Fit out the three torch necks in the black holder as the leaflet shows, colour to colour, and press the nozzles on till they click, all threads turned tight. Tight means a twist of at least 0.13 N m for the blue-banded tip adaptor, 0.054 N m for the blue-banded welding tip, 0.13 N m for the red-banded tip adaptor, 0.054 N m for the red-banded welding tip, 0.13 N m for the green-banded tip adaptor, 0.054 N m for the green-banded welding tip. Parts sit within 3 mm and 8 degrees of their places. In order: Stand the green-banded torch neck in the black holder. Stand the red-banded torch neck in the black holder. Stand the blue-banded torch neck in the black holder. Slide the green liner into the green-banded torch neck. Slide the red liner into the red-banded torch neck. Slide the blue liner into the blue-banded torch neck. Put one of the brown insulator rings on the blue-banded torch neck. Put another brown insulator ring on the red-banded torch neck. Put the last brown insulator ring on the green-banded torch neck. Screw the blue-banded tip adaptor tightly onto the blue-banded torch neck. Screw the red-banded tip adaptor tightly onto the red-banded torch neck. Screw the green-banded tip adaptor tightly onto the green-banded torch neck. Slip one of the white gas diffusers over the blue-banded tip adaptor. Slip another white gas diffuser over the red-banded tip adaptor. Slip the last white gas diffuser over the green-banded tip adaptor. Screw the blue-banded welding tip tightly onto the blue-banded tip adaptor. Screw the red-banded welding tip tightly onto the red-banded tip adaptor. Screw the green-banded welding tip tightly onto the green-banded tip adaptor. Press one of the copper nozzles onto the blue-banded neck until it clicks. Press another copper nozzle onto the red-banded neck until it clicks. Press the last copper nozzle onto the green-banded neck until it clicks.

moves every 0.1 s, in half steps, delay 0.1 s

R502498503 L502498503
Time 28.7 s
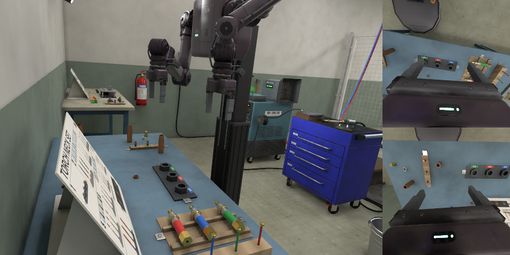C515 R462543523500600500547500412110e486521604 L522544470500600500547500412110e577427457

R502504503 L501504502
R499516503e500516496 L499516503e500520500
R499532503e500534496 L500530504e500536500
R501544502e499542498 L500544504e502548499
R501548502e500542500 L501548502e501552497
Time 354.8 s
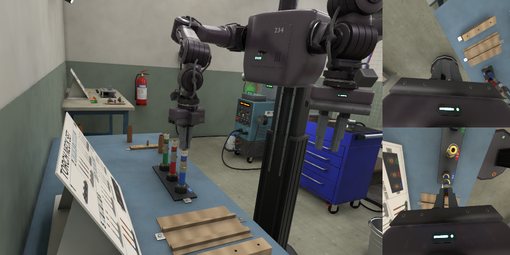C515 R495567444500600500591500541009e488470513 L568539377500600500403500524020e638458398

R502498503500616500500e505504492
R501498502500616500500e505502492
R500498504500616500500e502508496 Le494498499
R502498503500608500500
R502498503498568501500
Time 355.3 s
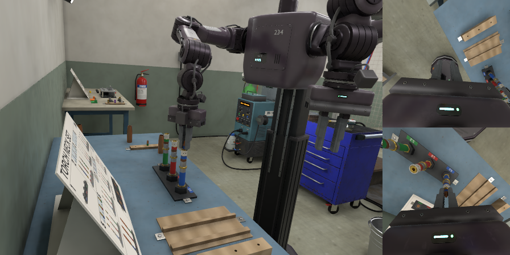C515 R495567444500600501584501446009e488471513 L569539377500600500403500524020e638459398

R500500504498524501500
hold
hold
R500498504500520500500
R500498504500536500500
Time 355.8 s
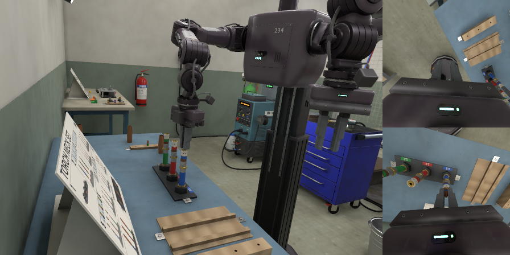C515 R495567444500600500564500423008e488473513 L569539377500600500403500524020e638458398

R499498503500526500500
hold
R502498503500502500500
hold
R500498504500500500510
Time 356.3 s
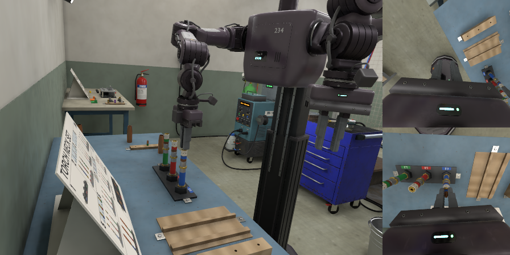C515 R495567444500600500549500413008e488475513 L568539377500600500403500524020e638458398

R500498504500500500507e505496492
Re505494490
hold
hold
hold
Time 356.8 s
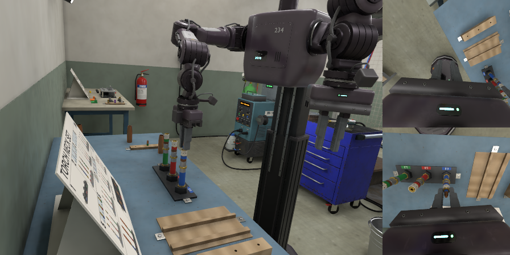C515 R495567444500600500549500413015e488474513 L568539377500600500403500524020e638458398

R501498502500492500500
R501500502500450500500
R500500504500406500500
R500498504500388500500e507474489
R500496504500384500500
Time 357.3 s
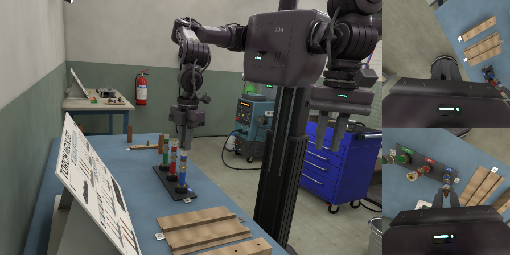C515 R495567444500600501584501446015e488472513 L568539377500600500403500524020e638458398

R502498503500382500500e509468487
R501498502499384498500
R499498503500384500500e516466485
R499500503498384501500
R500498504500384500500
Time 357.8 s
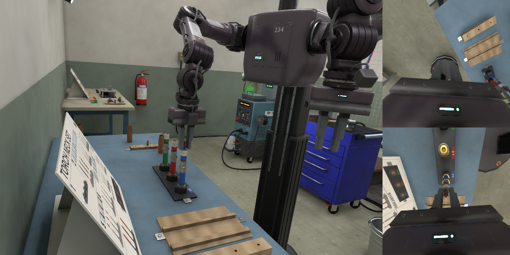C515 R495567444500600500585500552015e491463510 L568539377500600500403500524020e638458398

R500496504500384500500
R502498503500384500500
R499498503500384500500e511492491
R499498503500382500500e504502495
R499498503499384498500e504502495
